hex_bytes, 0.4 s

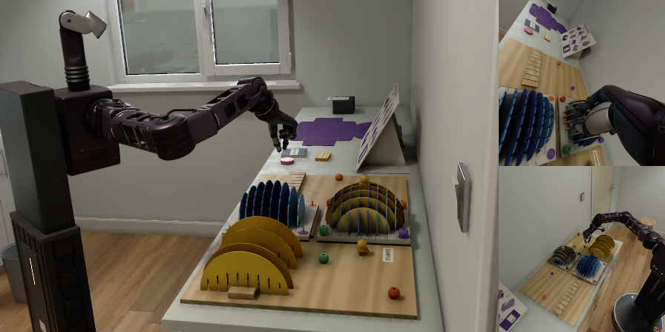R 66 421 1506, 5 100 2, 77 -5 64, 0, tips 17 31 105, 17 49 106, 5 33 54, -8 32 49, -18 32 46. Base. Camera 683, -2 30 95, 100 6 0

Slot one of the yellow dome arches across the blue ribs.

8007F77FC800800800FFF800800800800800800800800800800800800800800800418389758
